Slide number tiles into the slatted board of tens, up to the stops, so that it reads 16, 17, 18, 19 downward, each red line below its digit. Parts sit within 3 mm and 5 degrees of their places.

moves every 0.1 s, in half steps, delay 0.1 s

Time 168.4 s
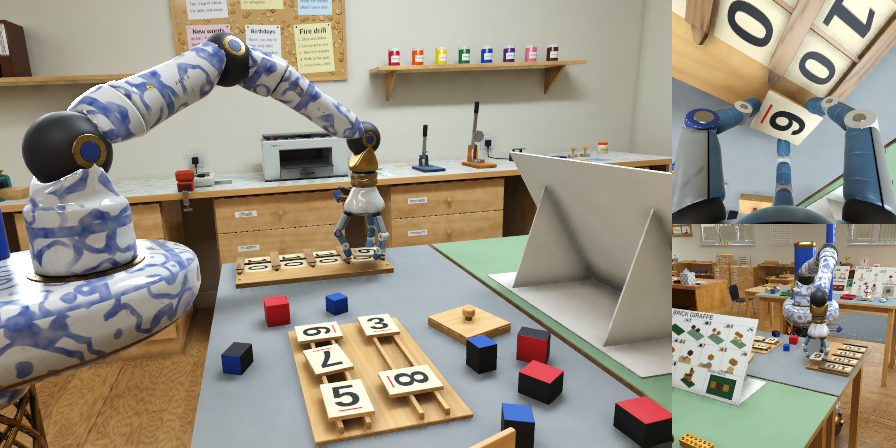C513 R513577510499600500598501518059t500462646i533519646m467518646e449474482

R504522499e502518508
R502514499502500499500
R500510500t500504499i491497498m509498498
R500504500t500501500i497499500m503499500
Rt500499500i501500500m499500500
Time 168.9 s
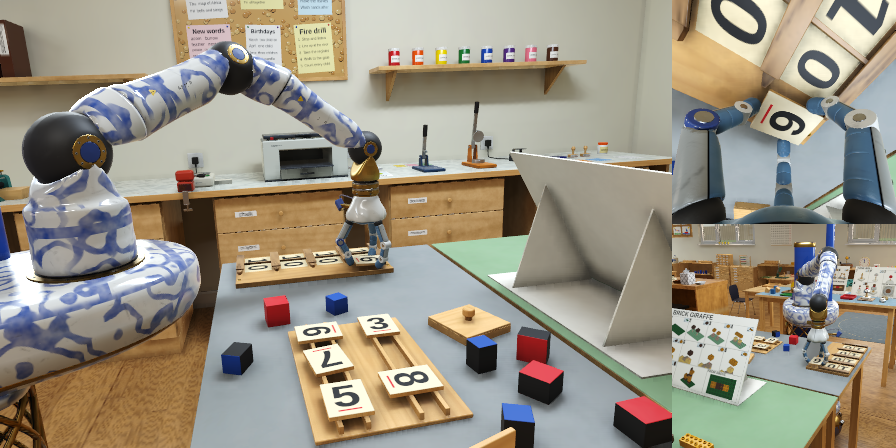C513 R514582511500600500598500519059t500462646i533519646m467519646e450478484

Rt500499500i501501500m499500500
Rt500498500i501501500m499501500
Rt500498500i502501500m498501500
Rt500497500i502501500m498501500
Rt500498500
Ri502501500m498501500
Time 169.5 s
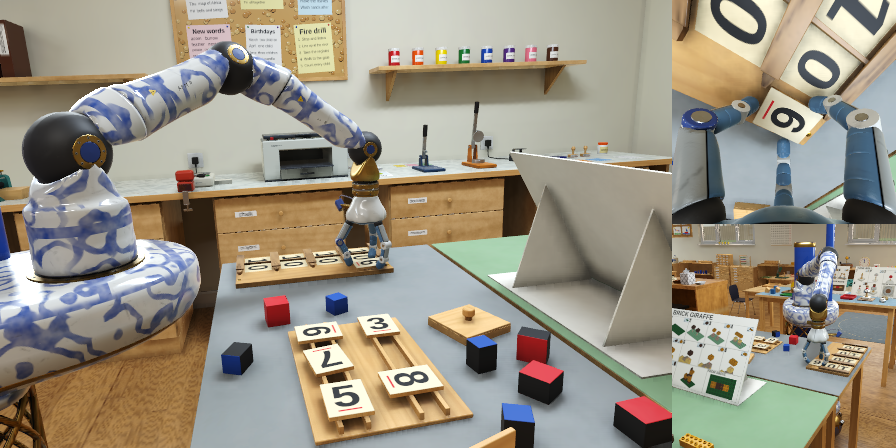C513 R514582511500600500598500519066t500459646i535520647m464520647e450478484

Rt500499500m499501500
R500500500501500502500t500497500i503502500m498502500
R496496499506500505500t500496500i503502500m497503500
R492492496512500511500m497502500
R488486495520500517500
R484484497524500522500
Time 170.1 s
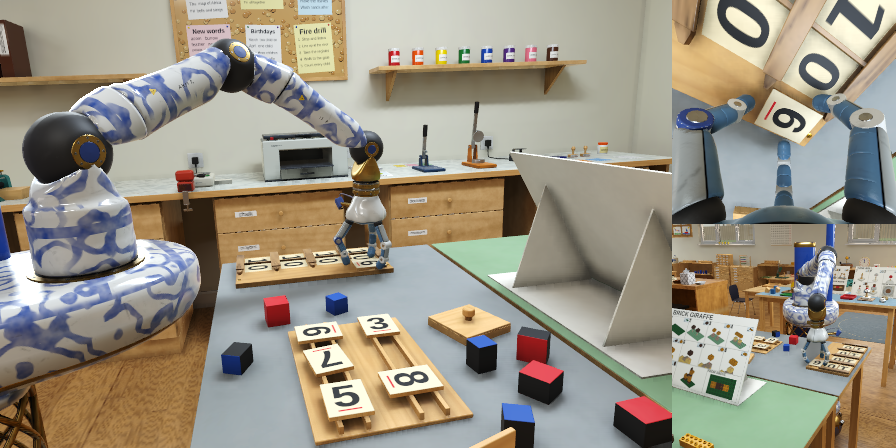C513 R513581510497600504598503519074t500455646i539522647m461522646e451476482

R484486503522500518500
R487490510517500514500
R490494522
R493498531
R492500540
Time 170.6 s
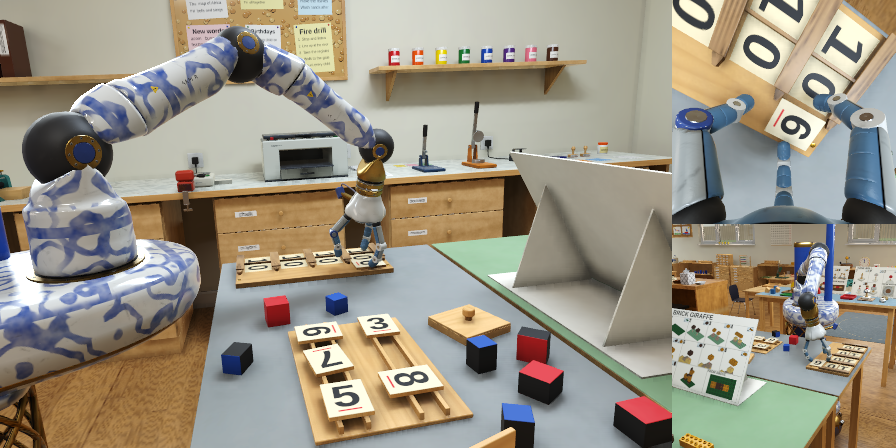C513 R509578513484597519597512520075t500454646i539523647m460523646e457473475

R493500544
R492500542
R492500540
R492498534
R494500527
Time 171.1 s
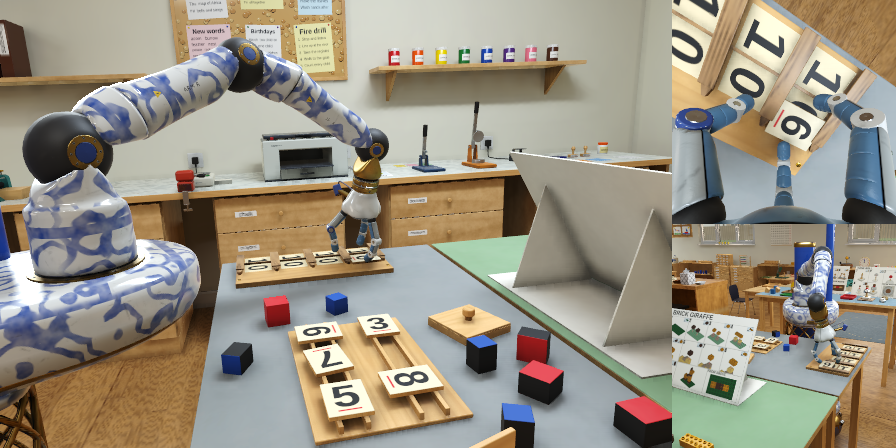C513 R507578523483597519597513520075t500454646i539523647m460523646e455478479

R498500520
R498500513
hold
hold
R501500502m504500500
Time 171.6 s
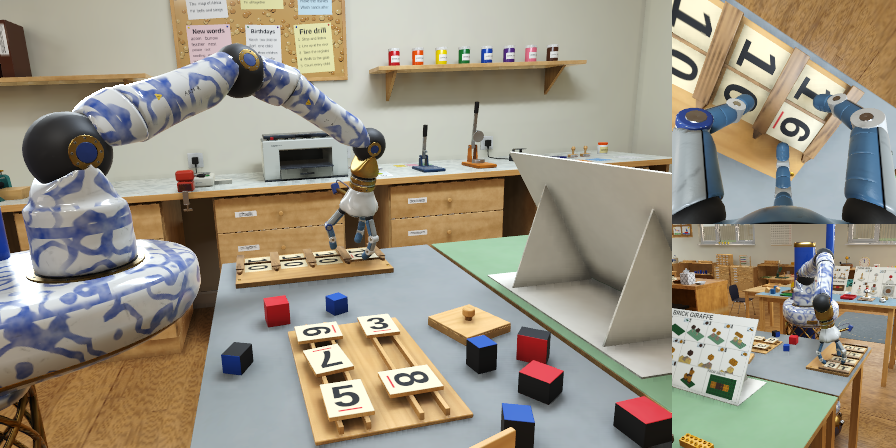C513 R506578528484597519597512520077t500454646i539523647m457523647e455480481

hold
Rm505501500
Rm506501500
R500498500m507501500
R499492498500500500500
R500482494498502501500m508501499
R498464482496506499500
R498450461494514500500m500499500
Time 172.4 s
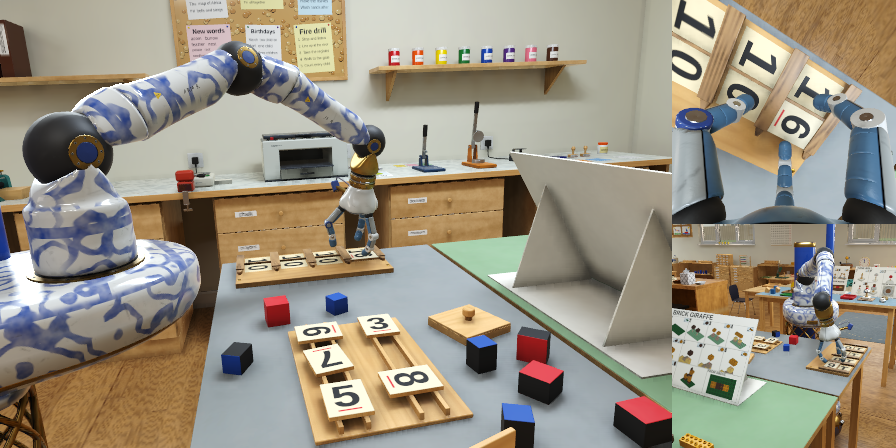C513 R506576527484597518597513519074t500454646i539523647m463524646e454478480

R494446433492524500500m497499500e468436485
R491452411490532501500
R488464388488540502500m498500500
R487480372486544502500
R487492364486544502500
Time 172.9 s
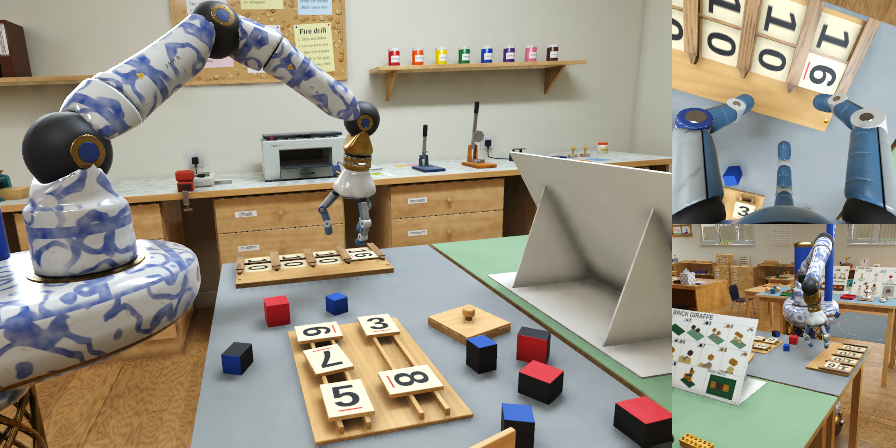C513 R504564506488598516599513491075t500454646i539523647m461523646e447462475

R486496362486544502500
R486498362488546502500
R486500360488546502500
R485500358488546502500e495476472
R485500358488546502500
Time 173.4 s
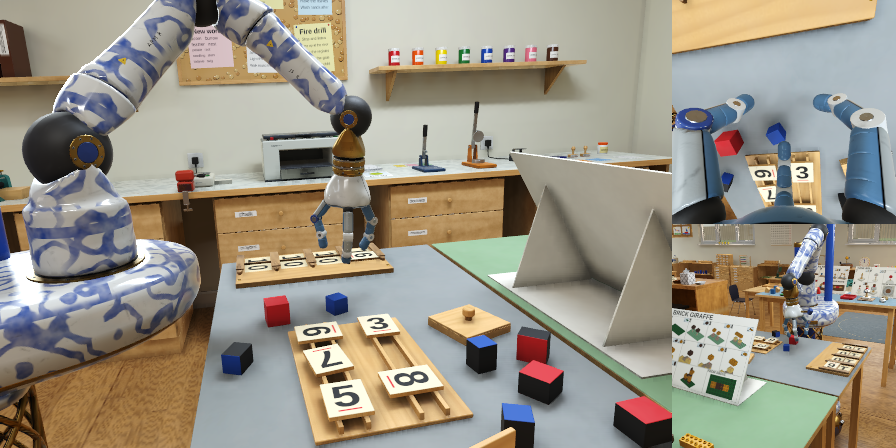C513 R500564470492599511587512451075t500454646i539523647m461523646e444450465

R486500360489546499500
R486500360489544499500
R486500360489546499500
R486502362489546499500
R486508362491546499500
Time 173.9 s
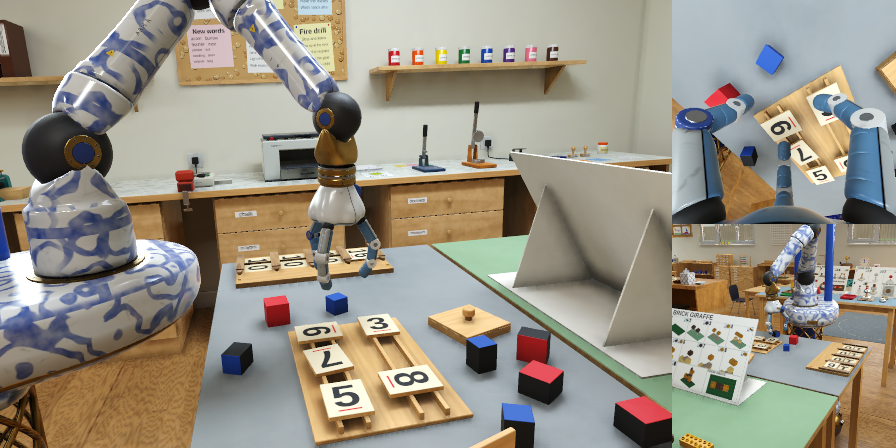C513 R496564434496600506560507420075t500454646i539523647m461523646e445445456

R486518368491546499500e539512471
R488530388493540498500e545522476
R491538411493536498500e547526475
R494536439495526497500e538522480
R495528464495516497500
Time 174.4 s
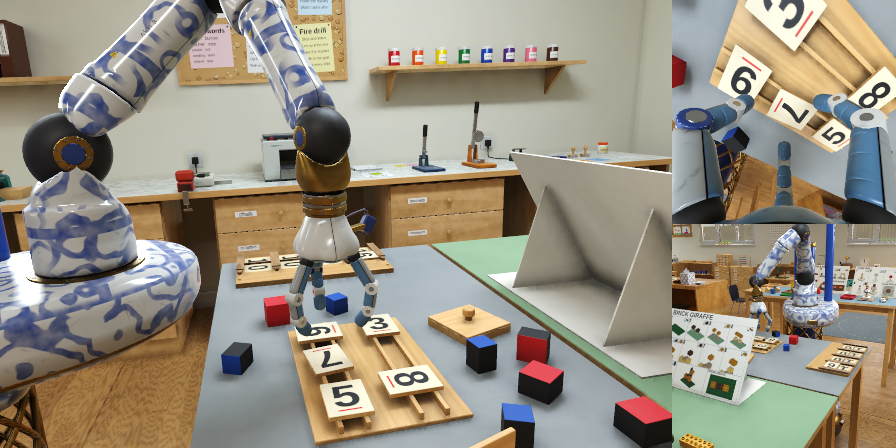C513 R493571406499600501527502404075t500454646i539523647m461523646e456449447

R497516484497508499500
hold
hold
R500498500
hold
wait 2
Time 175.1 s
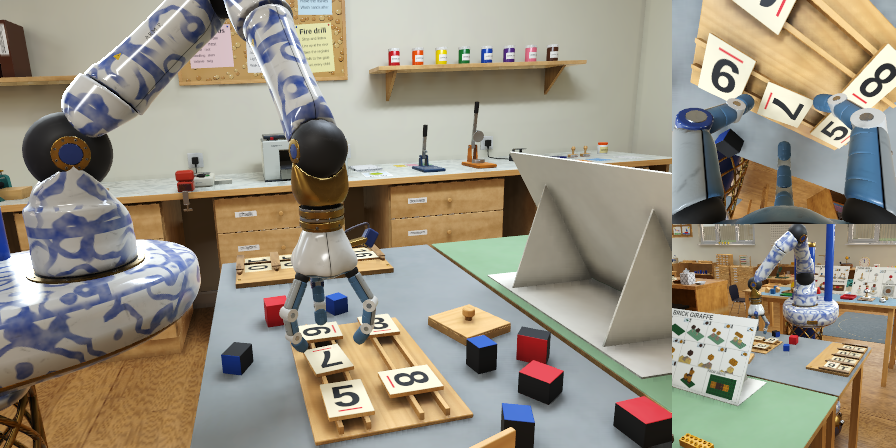C513 R493573402500600500522500402075t500454646i539523647m461523646e459451445

R500508500
R501518497500498500500
R501528497
R501532497
R502530499
R499526498
